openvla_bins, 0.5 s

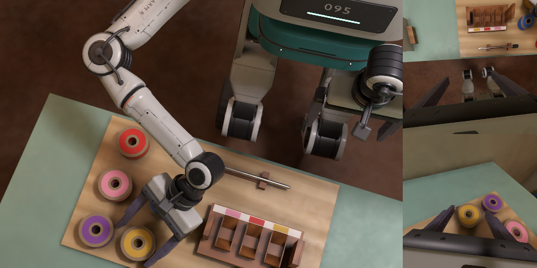R -139 233 1214, -57 63 53, -60 -76 25, 94. L 280 -14 1093, 0 32 95, -97 -21 7, 128. Camera 1272, 0 -32 -95

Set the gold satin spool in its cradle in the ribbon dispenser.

128 133 142 128 128 128 139 128 128 128 128 128 128 255
